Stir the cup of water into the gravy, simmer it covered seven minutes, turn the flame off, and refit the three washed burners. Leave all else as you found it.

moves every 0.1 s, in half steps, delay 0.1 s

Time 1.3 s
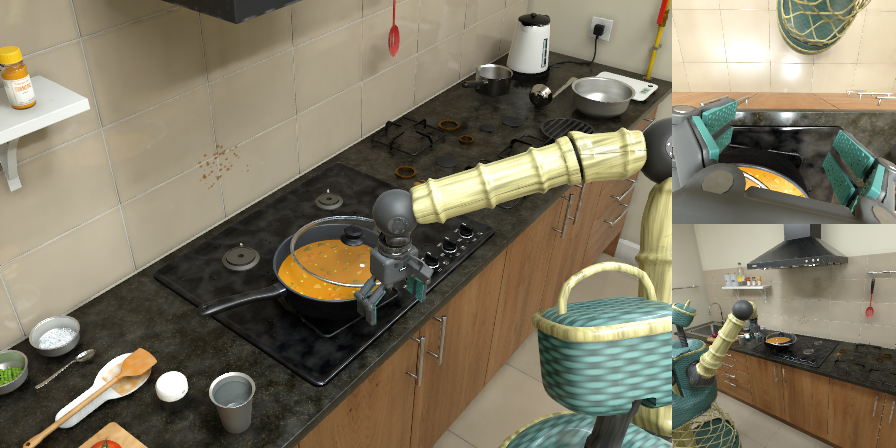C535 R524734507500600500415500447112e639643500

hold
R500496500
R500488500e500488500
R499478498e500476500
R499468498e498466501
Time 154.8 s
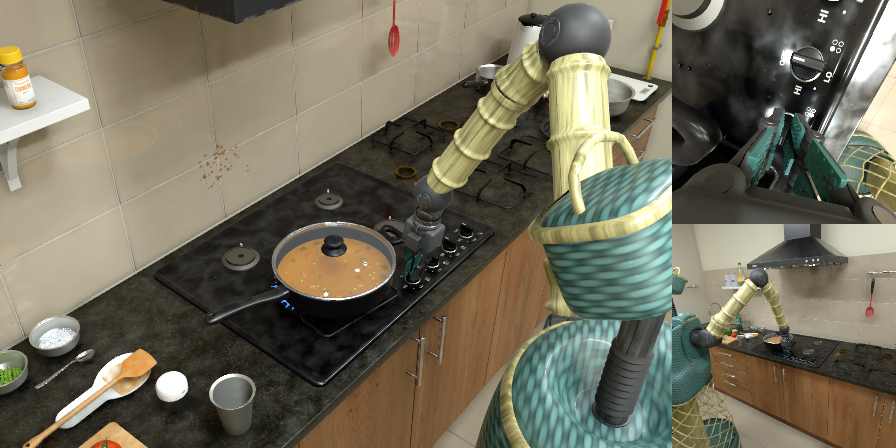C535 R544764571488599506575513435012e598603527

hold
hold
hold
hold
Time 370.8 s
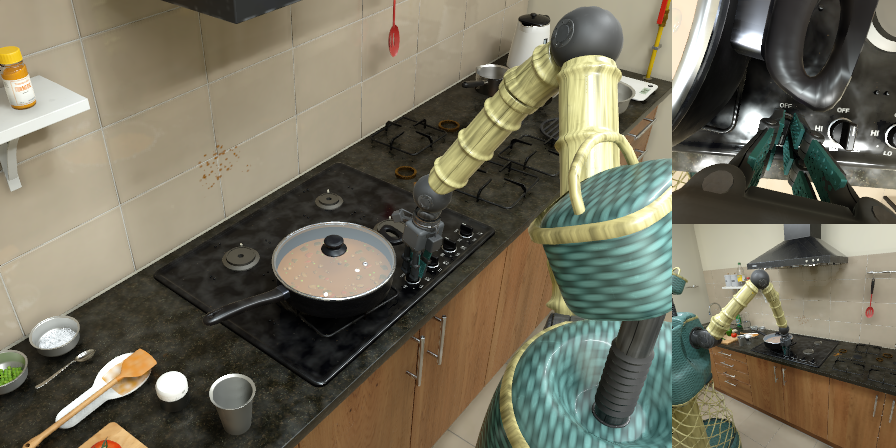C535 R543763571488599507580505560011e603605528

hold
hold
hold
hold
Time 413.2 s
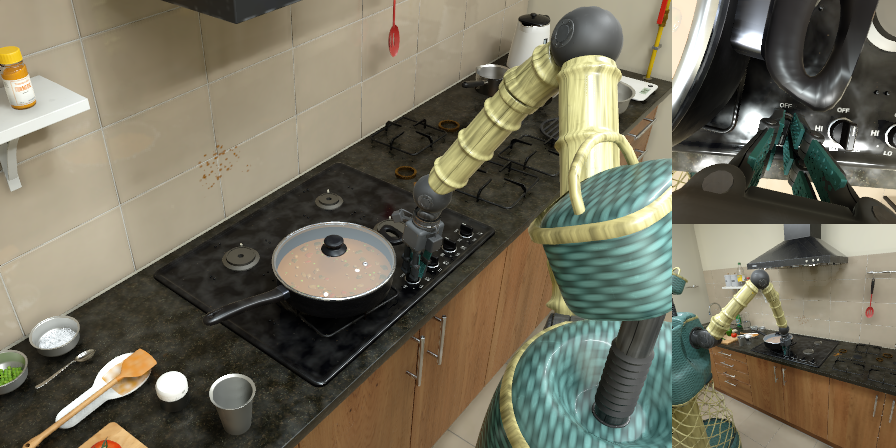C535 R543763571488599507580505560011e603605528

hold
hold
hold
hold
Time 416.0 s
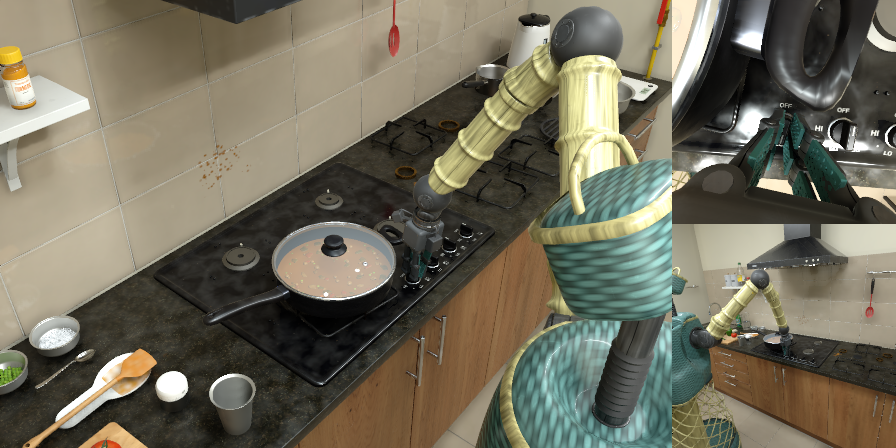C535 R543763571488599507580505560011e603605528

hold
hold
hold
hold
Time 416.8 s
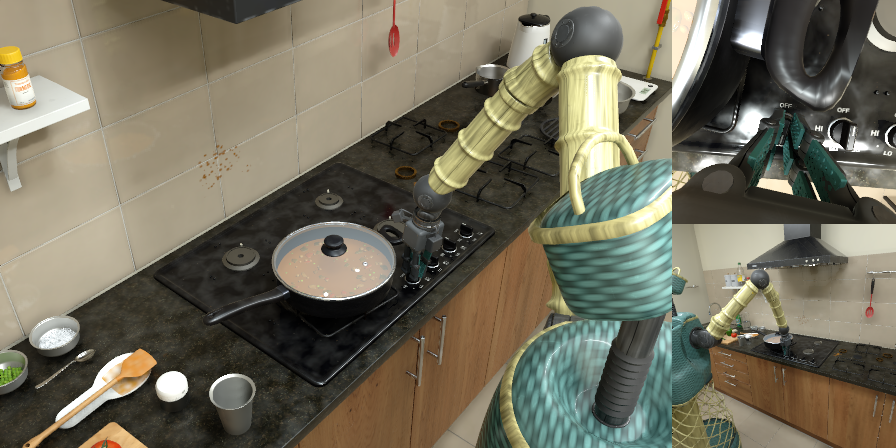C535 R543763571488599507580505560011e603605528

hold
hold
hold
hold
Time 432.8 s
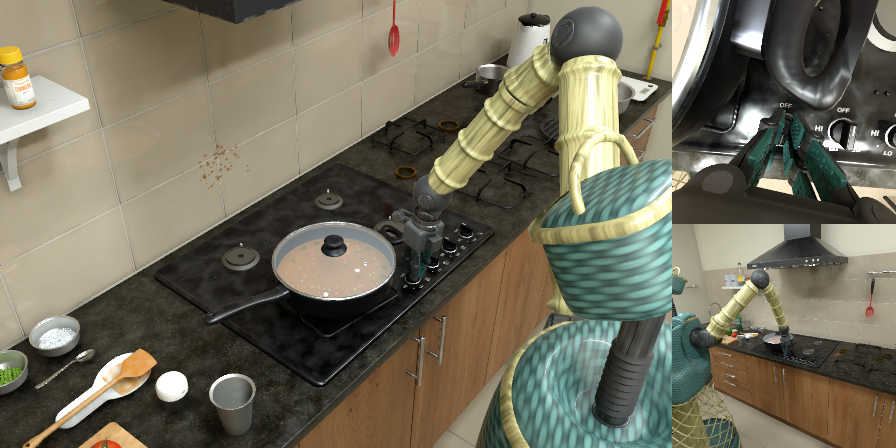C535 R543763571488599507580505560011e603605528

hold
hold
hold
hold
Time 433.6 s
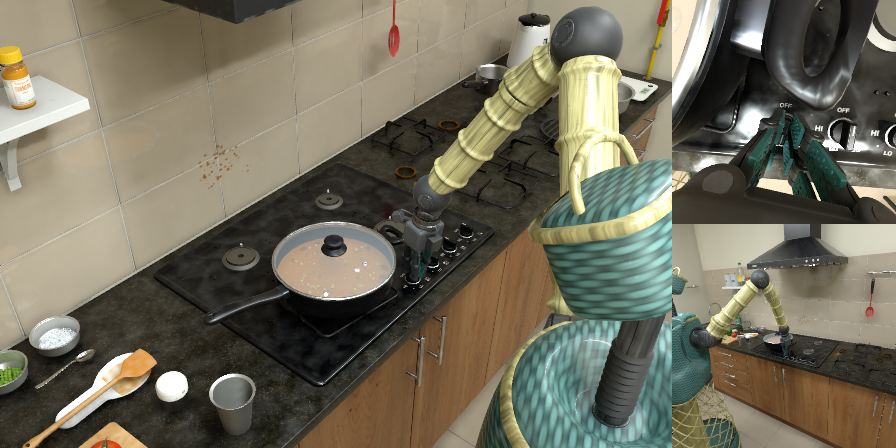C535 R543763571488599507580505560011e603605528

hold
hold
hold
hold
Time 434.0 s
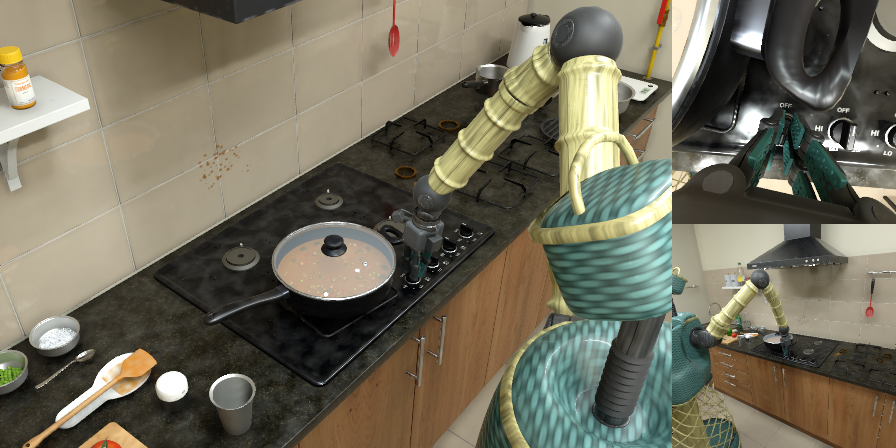C535 R543763571488599507580505560011e603605528

hold
hold
hold
hold
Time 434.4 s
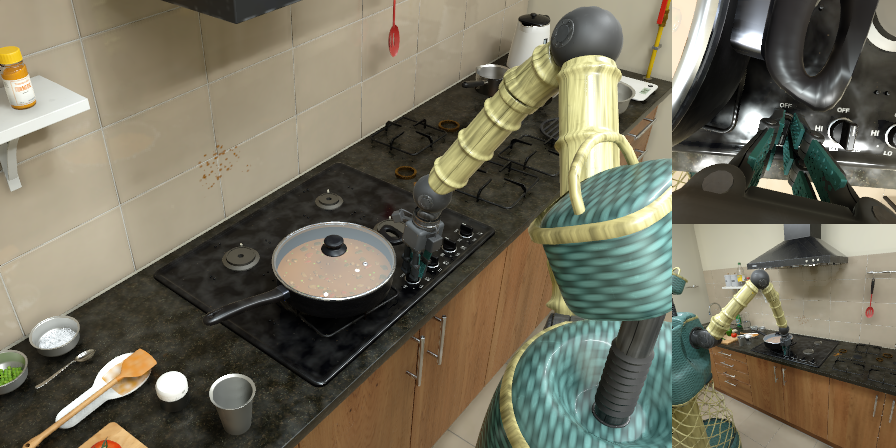C535 R543763571488599507580505560011e603605528

hold
hold
hold
hold
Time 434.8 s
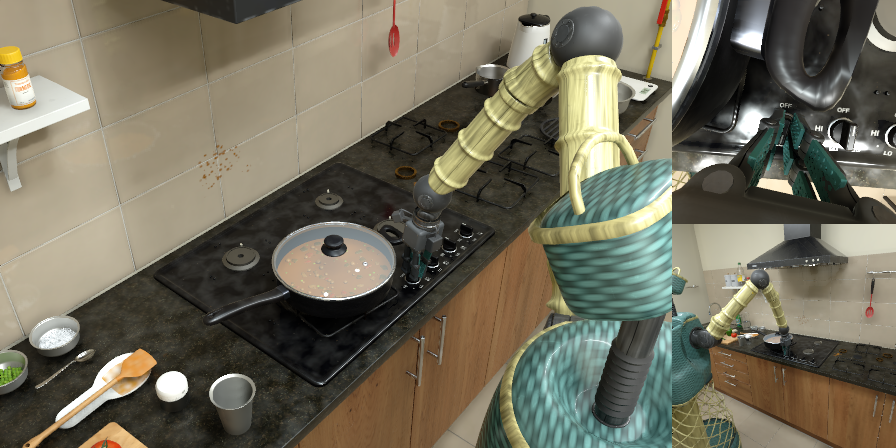C535 R543763571488599507580505560011e603605528

hold
hold
hold
hold
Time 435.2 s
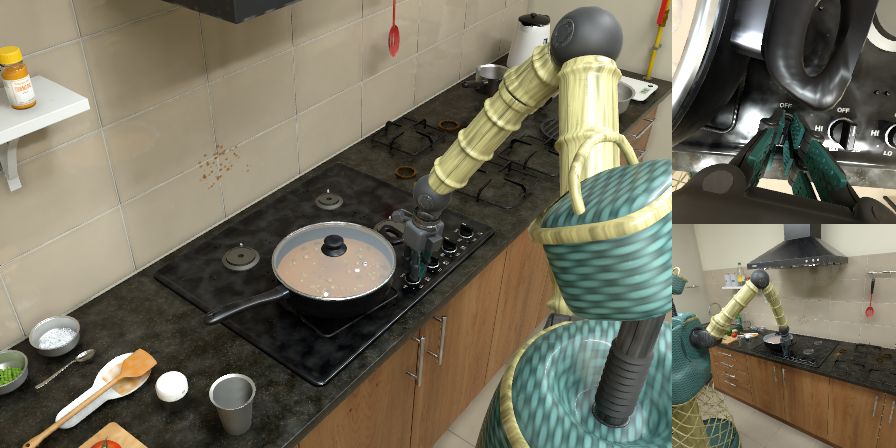C535 R543763571488599507580505560011e603605528

hold
hold
hold
hold
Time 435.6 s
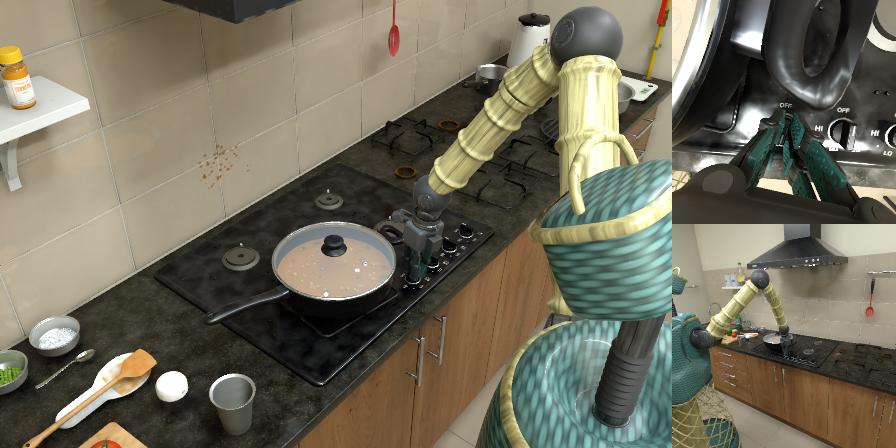C535 R543763571488599507580505560011e603605528

hold
hold
hold
hold
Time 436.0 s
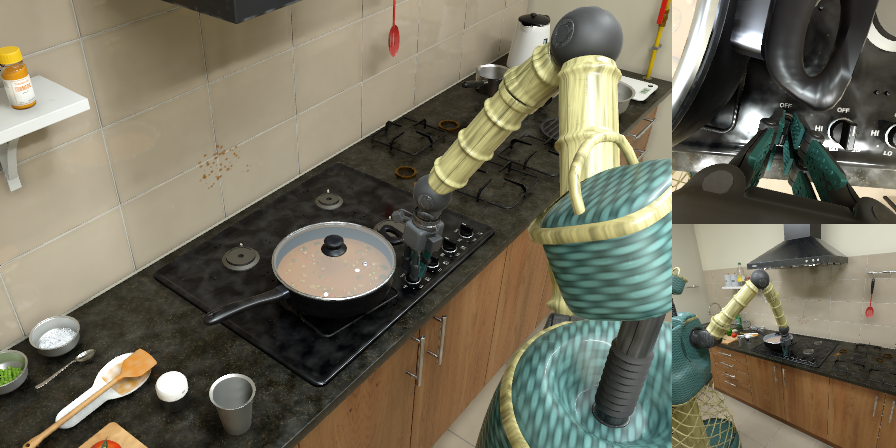C535 R543763571488599507580505560011e603605528

hold
hold
hold
hold
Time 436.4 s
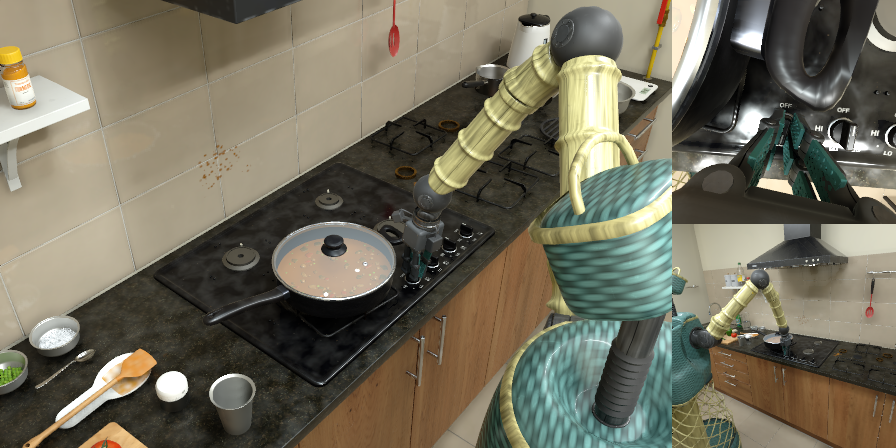C535 R543763571488599507580505560011e603605528

hold
hold
hold
hold
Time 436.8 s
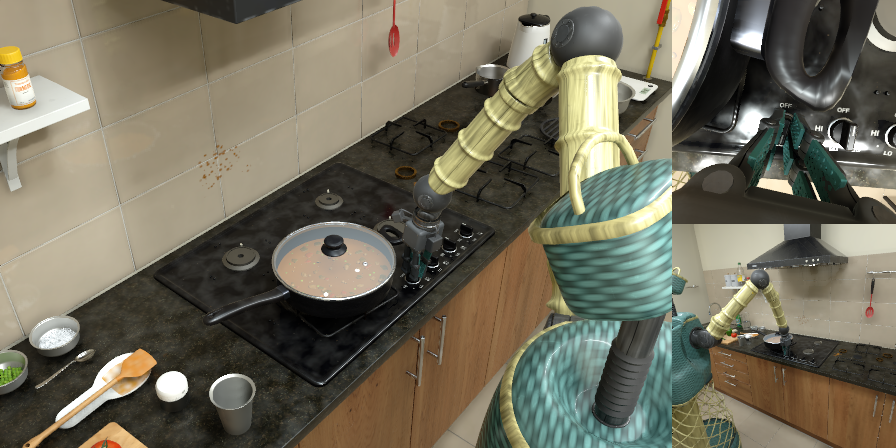C535 R543763571488599507580505560011e603605528

hold
hold
hold
hold
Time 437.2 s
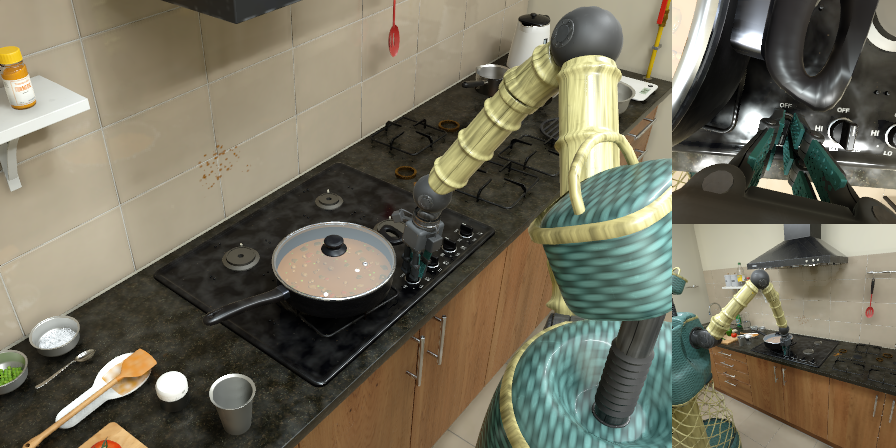C535 R543763571488599507580505560011e603605528

hold
hold
hold
hold
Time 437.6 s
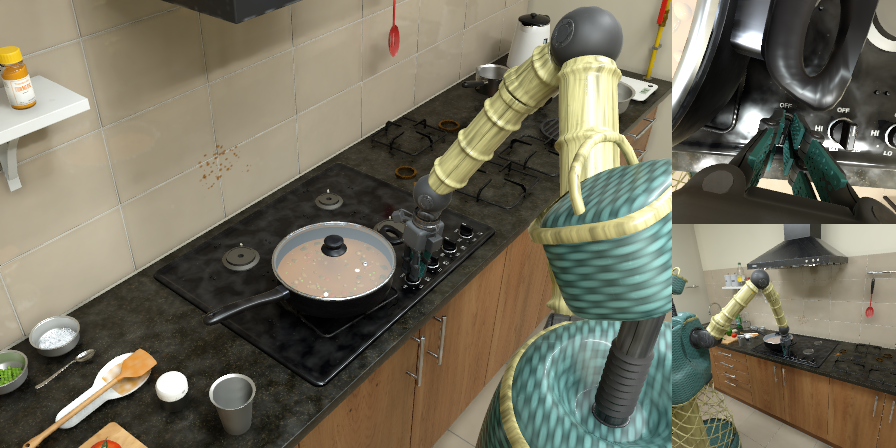C535 R543763571488599507580505560011e603605528

hold
hold
hold
hold
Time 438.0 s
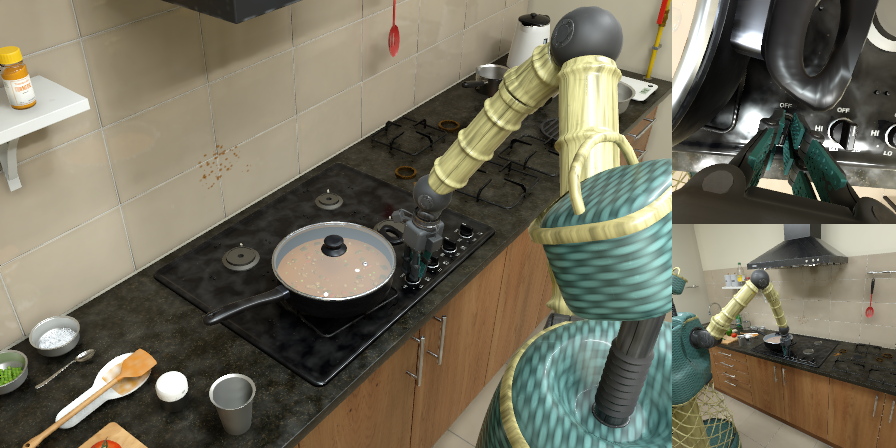C535 R543763571488599507580505560011e603605528

hold
hold
hold
hold
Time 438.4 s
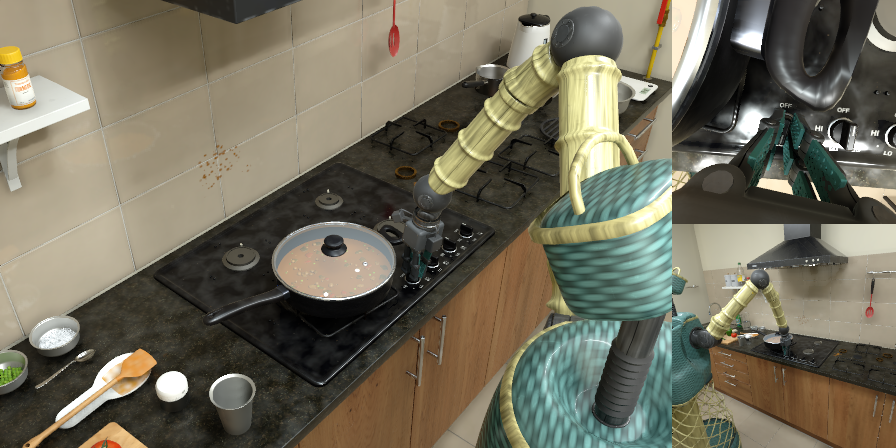C535 R543763571488599507580505560011e603605528

hold
hold
hold
hold
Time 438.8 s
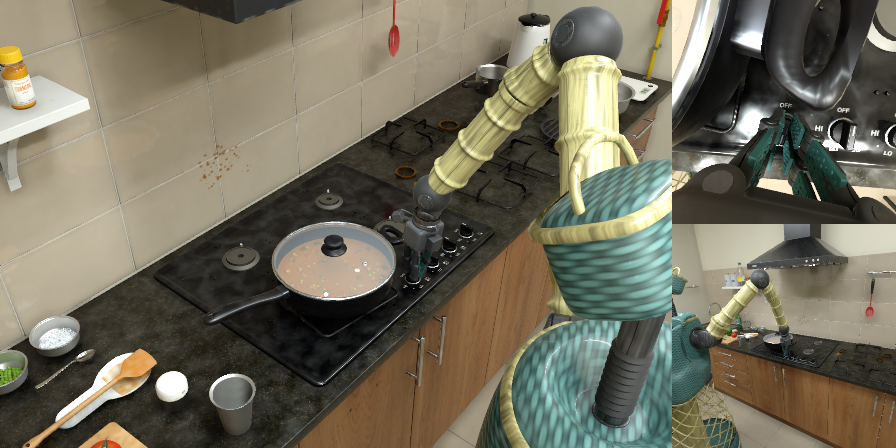C535 R543763571488599507580505560011e603605528

hold
hold
hold
hold
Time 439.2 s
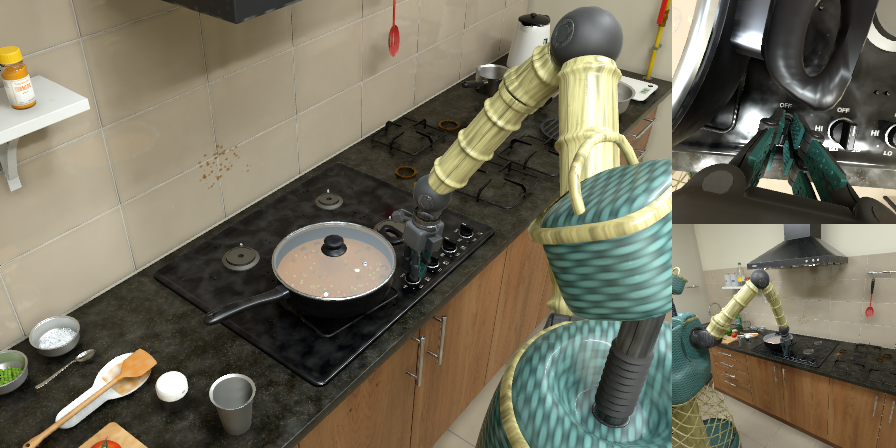C535 R543763571488599507580505560011e603605528

hold
hold
hold
hold
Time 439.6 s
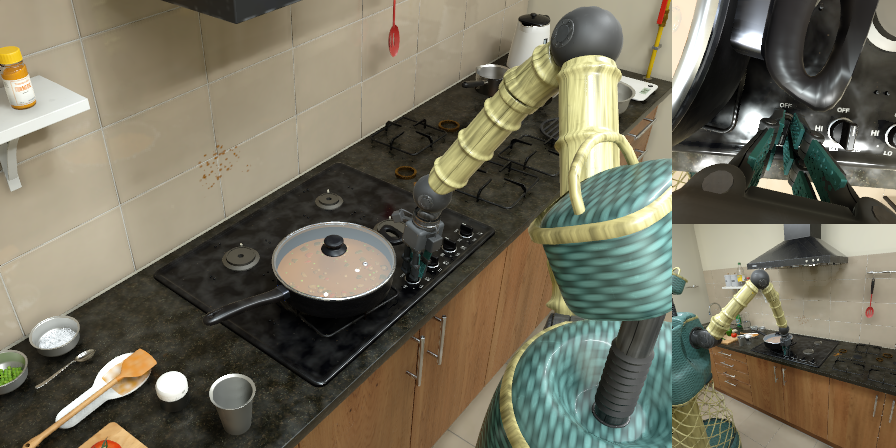C535 R543763571488599507580505560011e603605528

hold
hold
hold
hold
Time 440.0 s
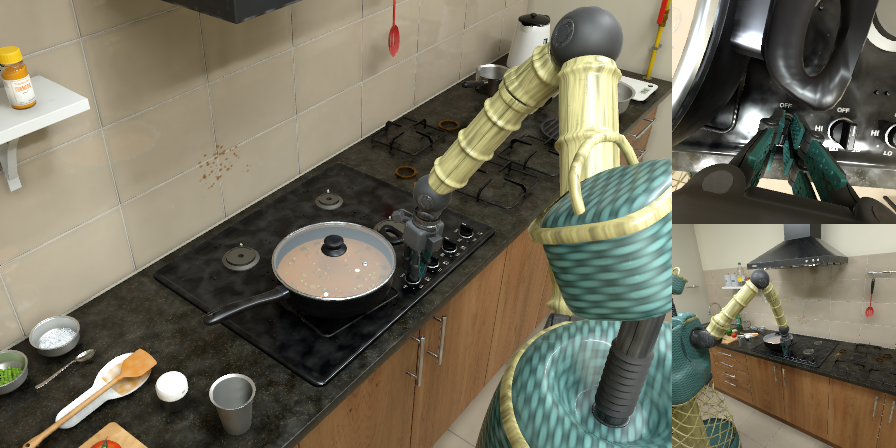C535 R543763571488599507580505560011e603605528

hold
hold
hold
hold
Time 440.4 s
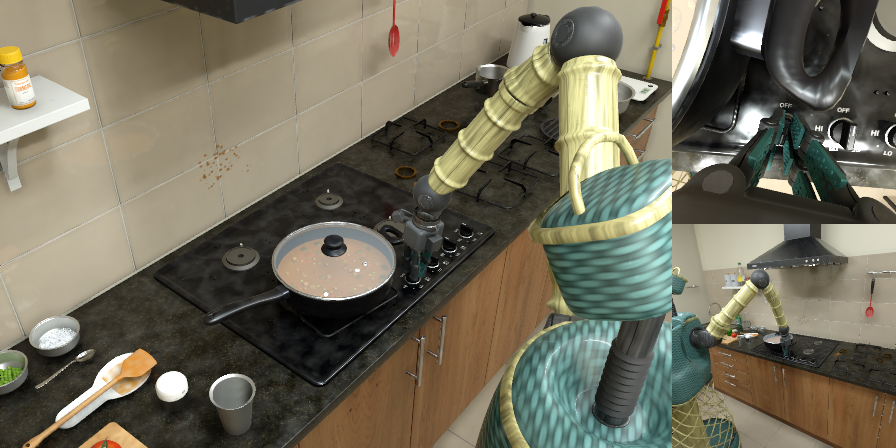C535 R543763571488599507580505560011e603605528

hold
hold
hold
hold
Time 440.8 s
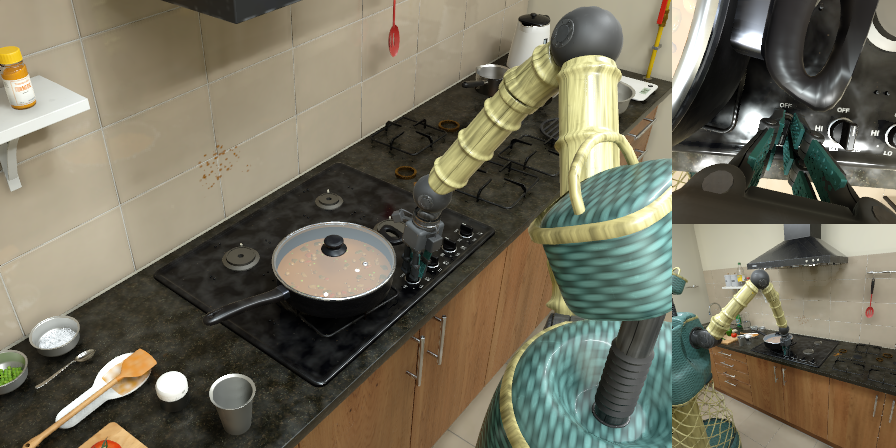C535 R543763571488599507580505560011e603605528

hold
hold
hold
hold
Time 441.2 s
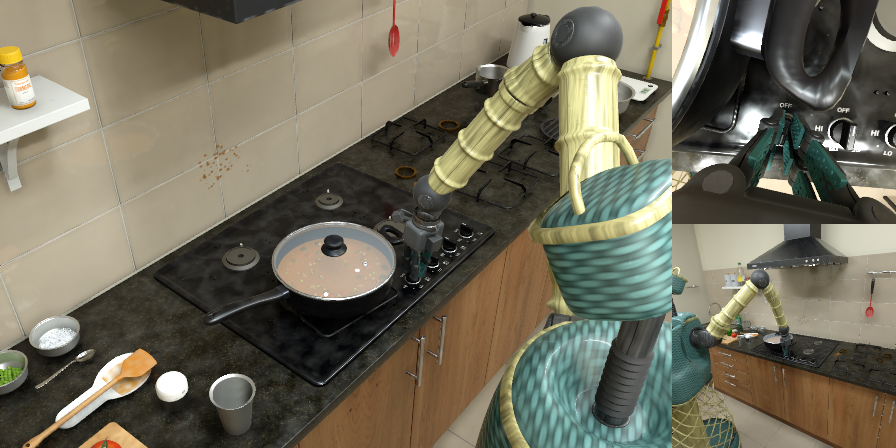C535 R543763571488599507580505560011e603605528

hold
hold
hold
hold
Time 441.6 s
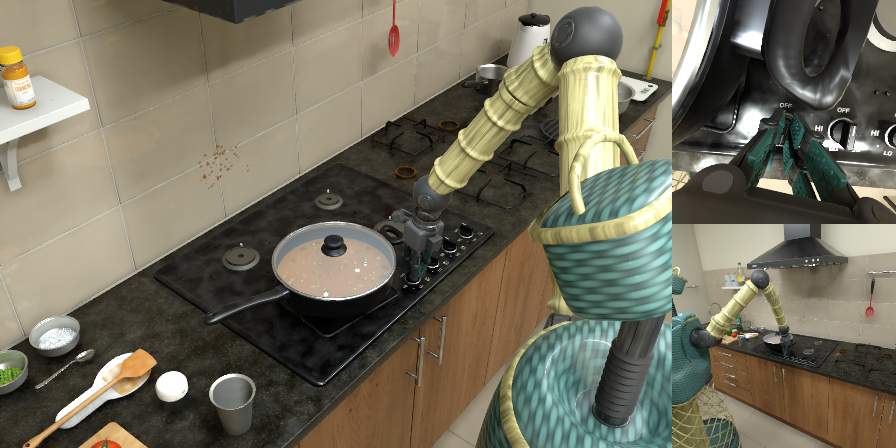C535 R543763571488599507580505560011e603605528

hold
hold
hold
hold
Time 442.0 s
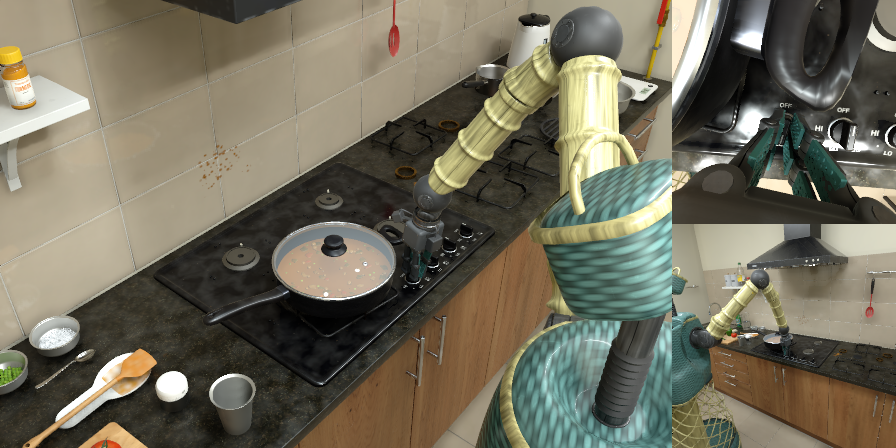C535 R543763571488599507580505560011e603605528

hold
hold
hold
hold
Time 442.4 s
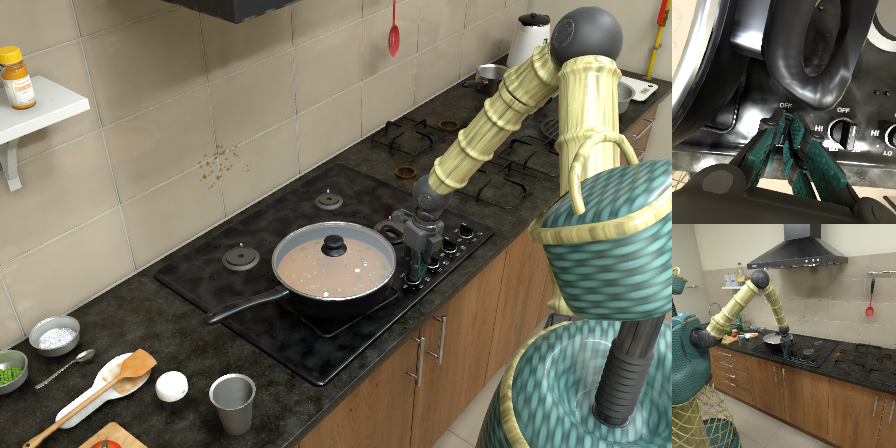C535 R543763571488599507580505560011e603605528

hold
hold
hold
hold
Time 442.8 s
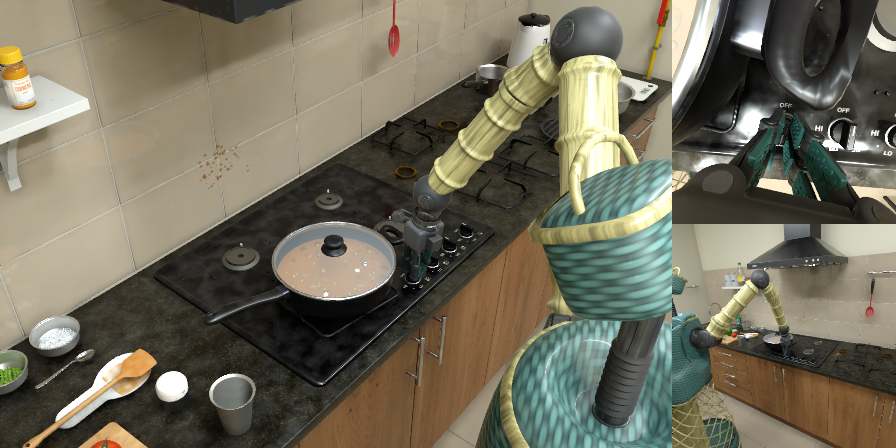C535 R543763571488599507580505560011e603605528

hold
hold
hold
hold
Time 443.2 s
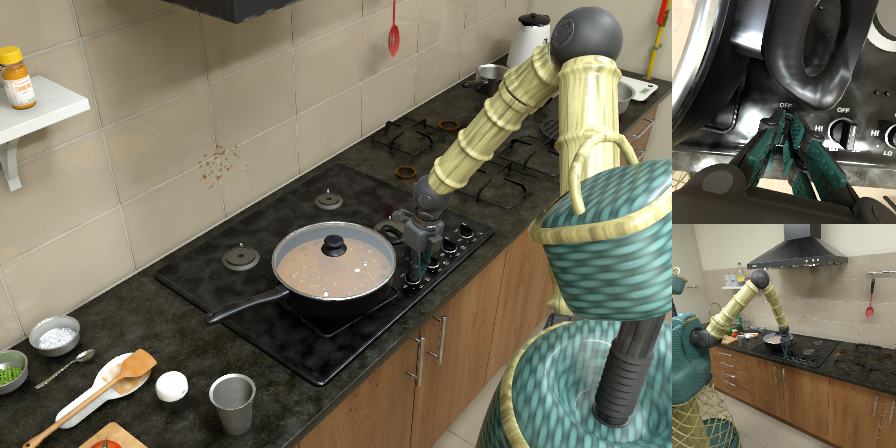C535 R543763571488599507580505560011e603605528

hold
hold
hold
hold
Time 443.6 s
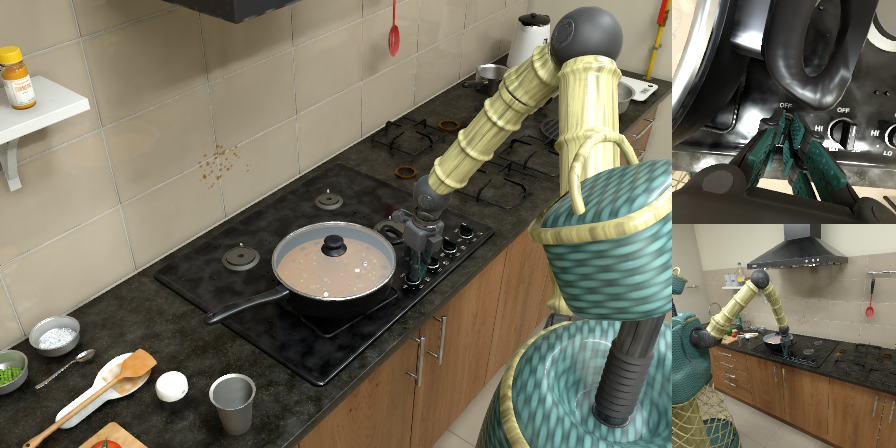C535 R543763571488599507580505560011e603605528

hold
hold
hold
hold
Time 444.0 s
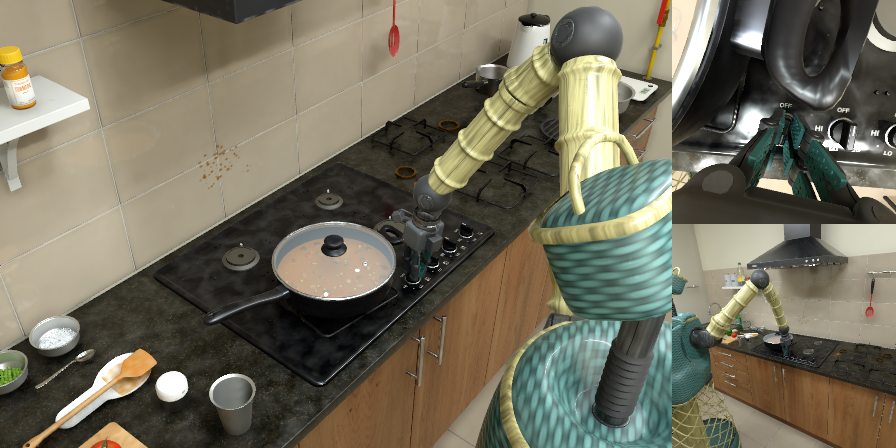C535 R543763571488599507580505560011e603605528

hold
hold
hold
hold
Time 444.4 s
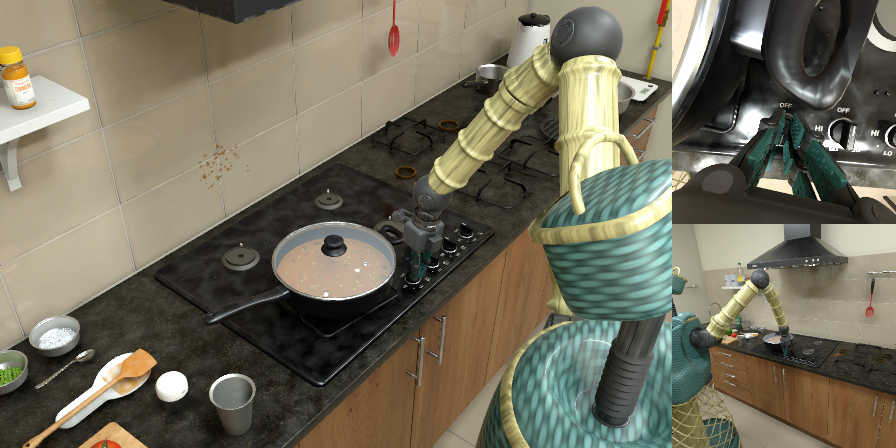C535 R543763571488599507580505560011e603605528

hold
hold
hold
hold
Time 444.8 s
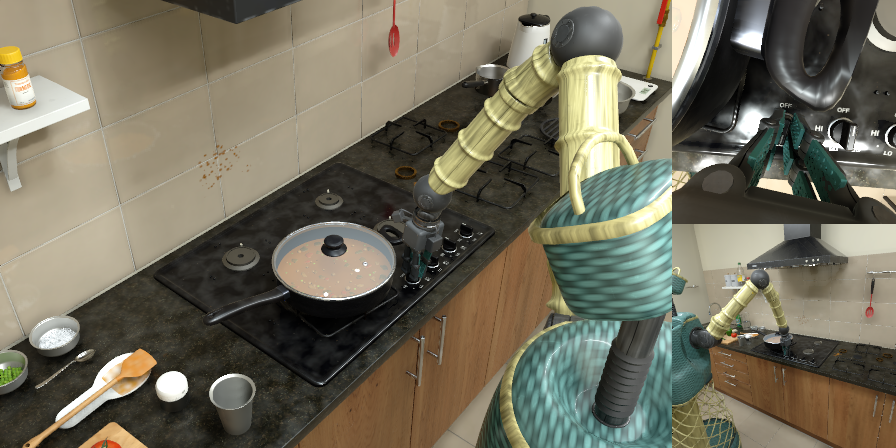C535 R543763571488599507580505560011e603605528

hold
hold
hold
hold
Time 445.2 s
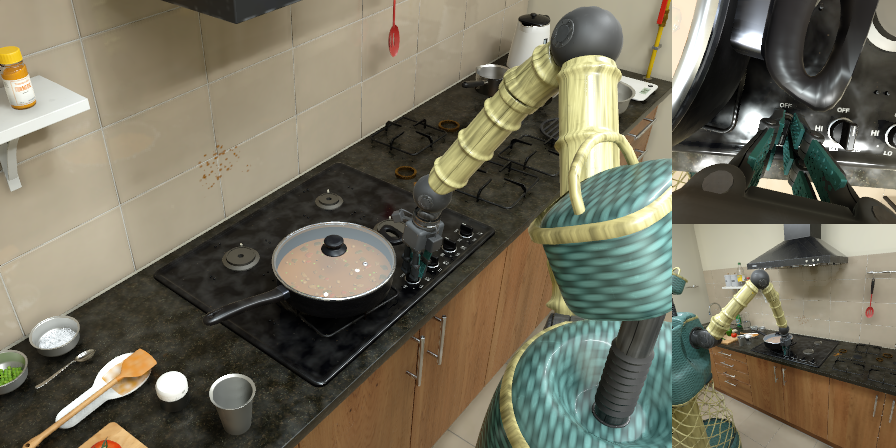C535 R543763571488599507580505560011e603605528

hold
hold
hold
hold
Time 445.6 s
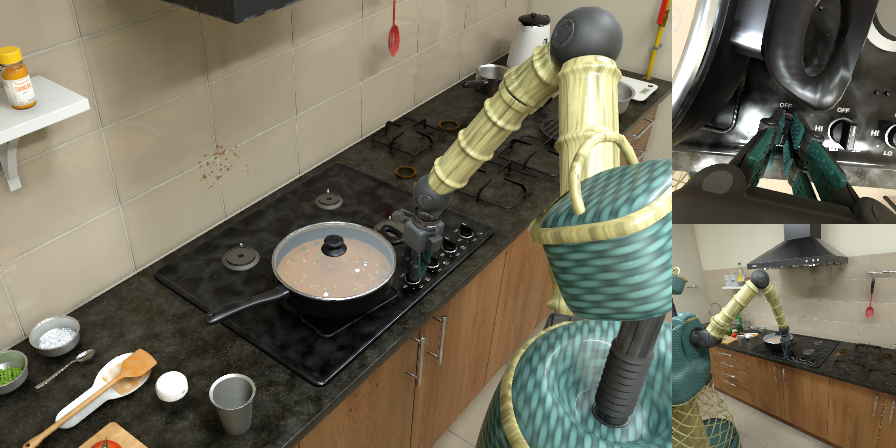C535 R543763571488599507580505560011e603605528

hold
hold
hold
hold
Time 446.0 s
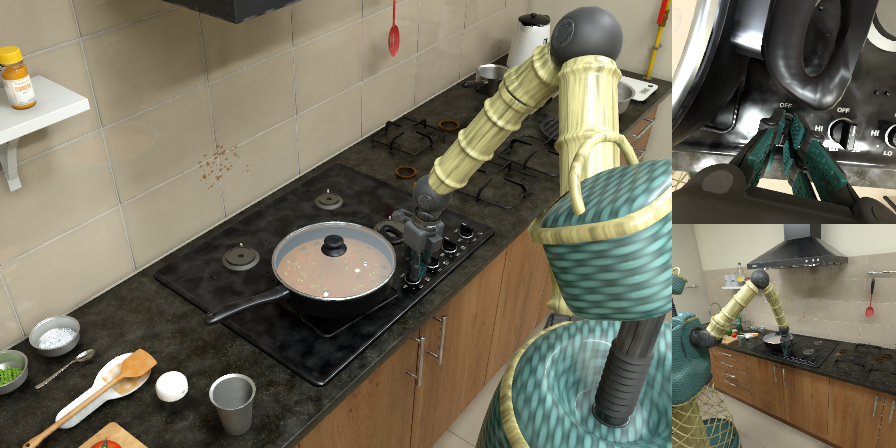C535 R543763571488599507580505560011e603605528

hold
hold
hold
hold
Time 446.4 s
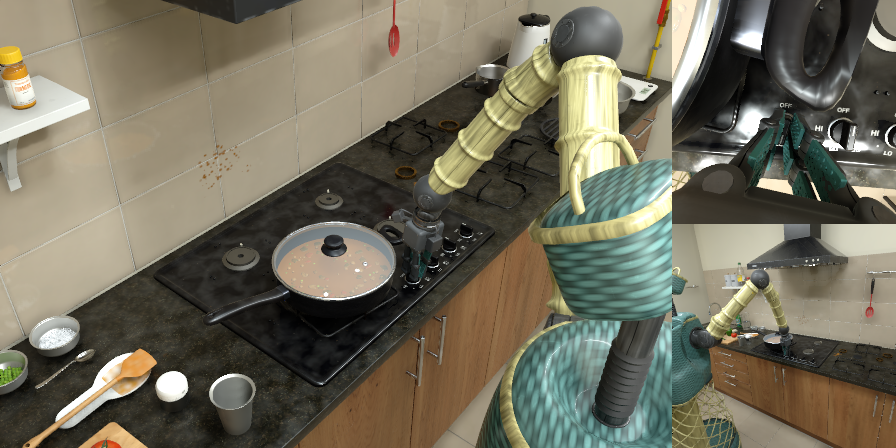C535 R543763571488599507580505560011e603605528

hold
hold
hold
hold
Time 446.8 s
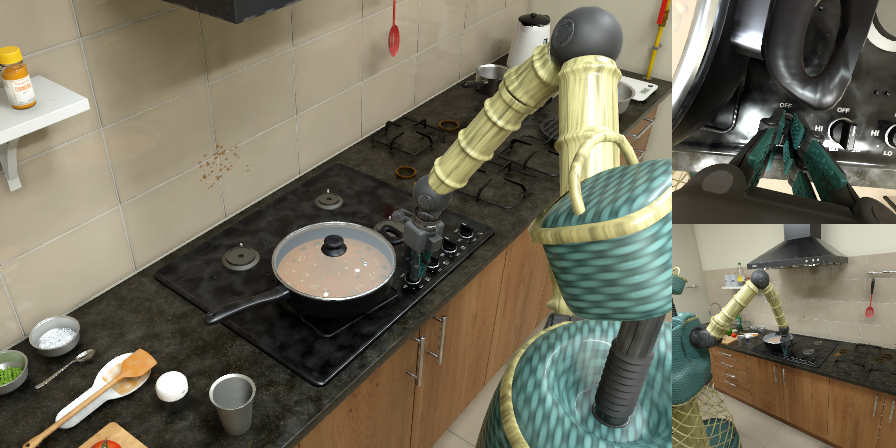C535 R543763571488599507580505560011e603605528

hold
hold
hold
hold
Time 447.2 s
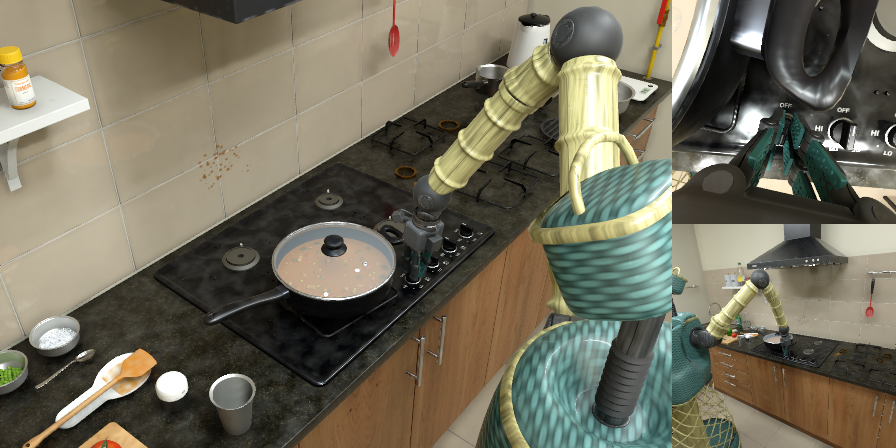C535 R543763571488599507580505560011e603605528

hold
hold
hold
hold
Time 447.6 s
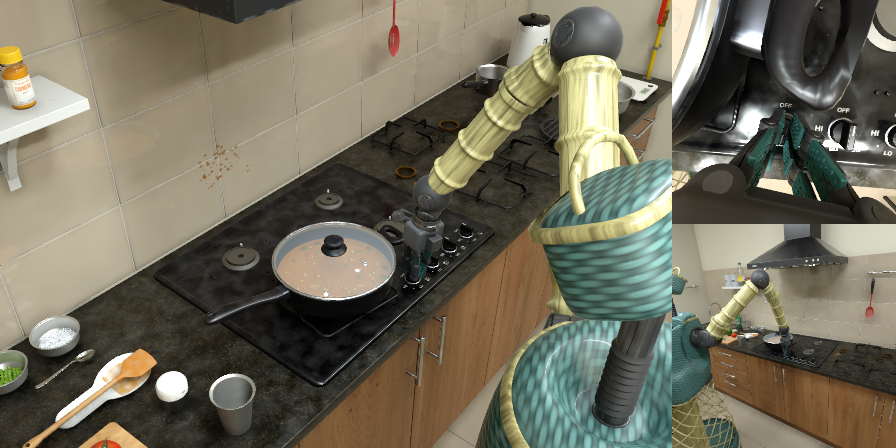C535 R543763571488599507580505560011e603605528

hold
hold
hold
hold
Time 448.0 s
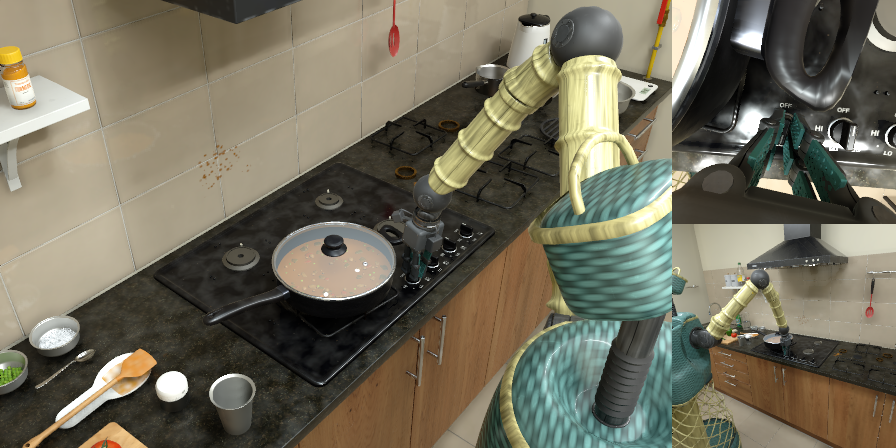C535 R543763571488599507580505560011e603605528

hold
hold
hold
hold
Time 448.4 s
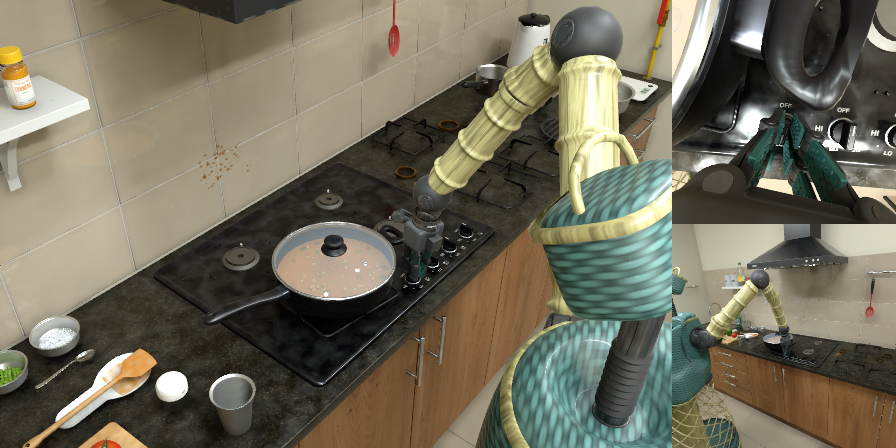C535 R543763571488599507580505560011e603605528

hold
hold
hold
hold
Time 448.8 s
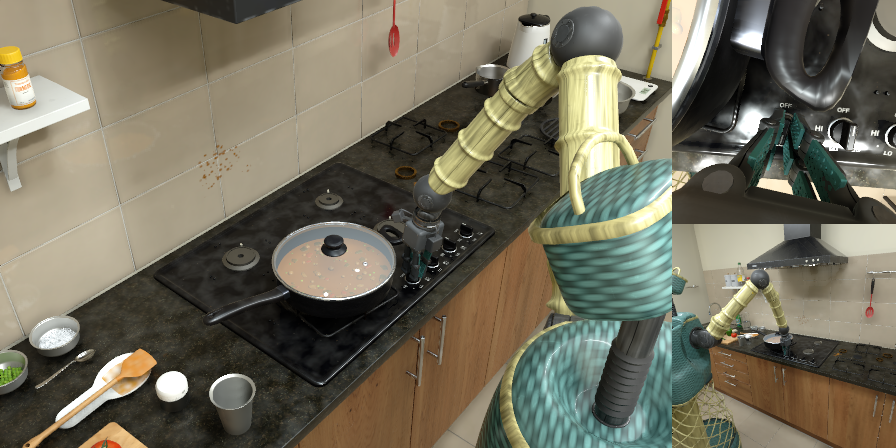C535 R543763571488599507580505560011e603605528

hold
hold
hold
hold
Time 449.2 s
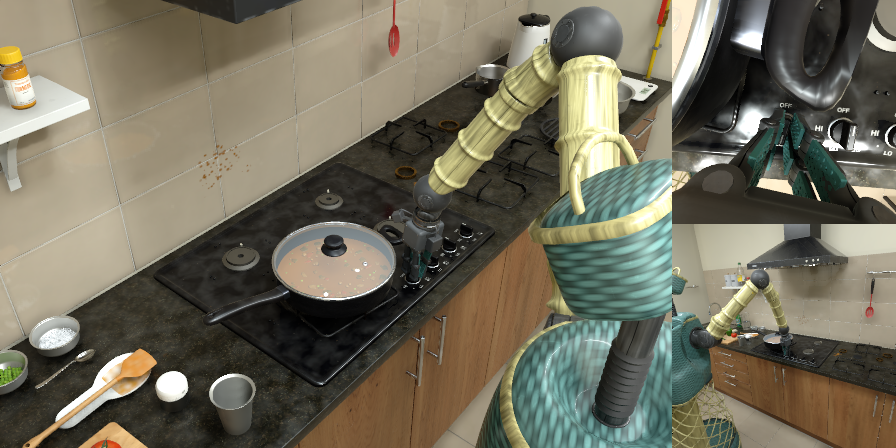C535 R543763571488599507580505560011e603605528

hold
hold
hold
hold
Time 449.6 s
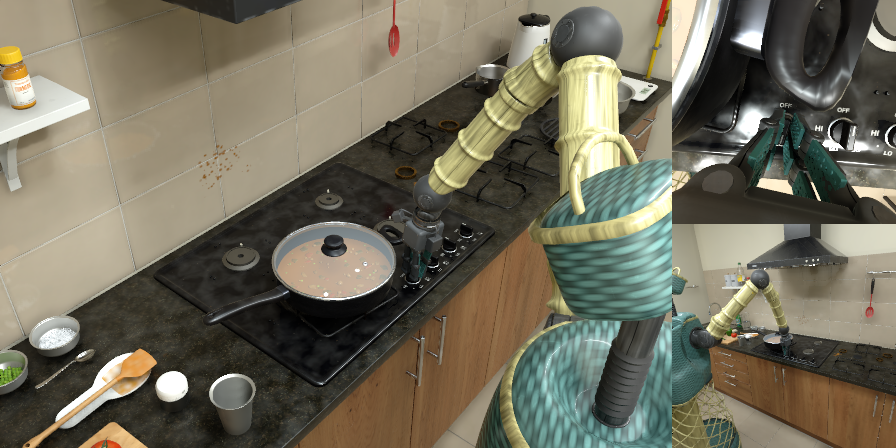C535 R543763571488599507580505560011e603605528

hold
hold
hold
hold
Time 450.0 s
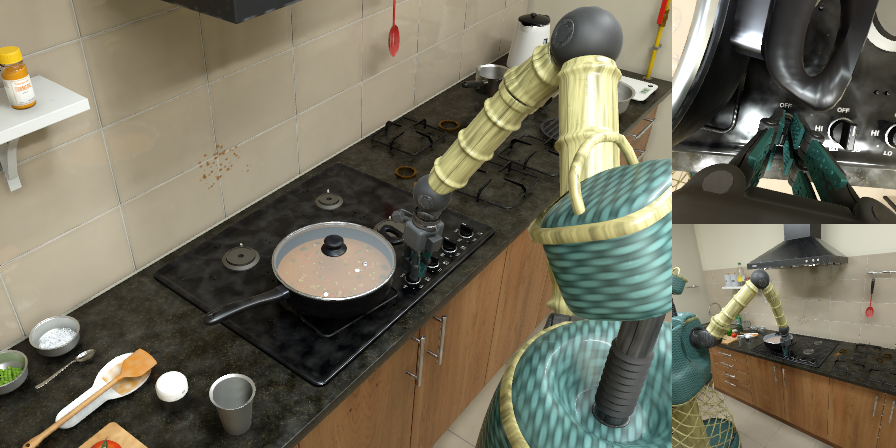C535 R543763571488599507580505560011e603605528

hold
hold
hold
hold
